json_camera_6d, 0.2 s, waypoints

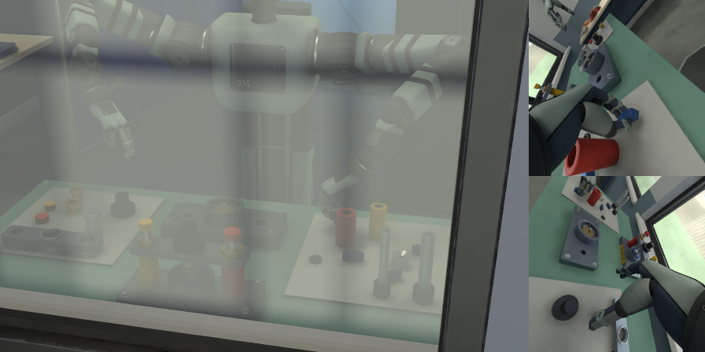R -335 -60 1749, 1 91 42, 65 32 -69, 81, tips 13 -11 103, 20 89 104, 5 90 105, -8 34 55. L 162 86 1751, 1 91 41, 100 -1 0, 10, tips 13 -25 104, 20 -47 106, 5 -47 105, -8 -34 52. Base. Camera 844, -1 -91 -42
{"right": {"position": [-0.335, -0.060, 1.749], "rotation": [0.763, -0.275, 0.585, 0.647, 0.317, -0.694], "gripper": 0.081, "thumb": [0.013, -0.011, 0.103], "index": [0.020, 0.089, 0.104], "middle": [0.005, 0.090, 0.105], "ring": [-0.008, 0.034, 0.055]}, "left": {"position": [0.162, 0.086, 1.751], "rotation": [-0.010, -0.414, 0.910, 1.000, -0.014, 0.005], "gripper": 0.010, "thumb": [0.013, -0.025, 0.104], "index": [0.020, -0.047, 0.106], "middle": [0.005, -0.047, 0.105], "ring": [-0.008, -0.034, 0.052]}, "base": [0.000, 0.000, 0.000]}

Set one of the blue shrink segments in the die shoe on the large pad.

{"right": {"position": [-0.336, -0.060, 1.750], "rotation": [0.764, -0.280, 0.581, 0.645, 0.313, -0.698], "gripper": 0.081, "thumb": [0.013, -0.010, 0.103], "index": [0.020, 0.089, 0.104], "middle": [0.005, 0.090, 0.105], "ring": [-0.008, 0.034, 0.055]}, "left": {"position": [0.102, 0.046, 1.743], "rotation": [0.237, -0.447, 0.862, 0.971, 0.087, -0.222], "gripper": 0.000, "thumb": [0.014, -0.038, 0.100], "index": [0.018, -0.040, 0.103], "middle": [0.005, -0.040, 0.102], "ring": [-0.008, -0.034, 0.049]}, "base": [0.001, 0.000, 0.000]}
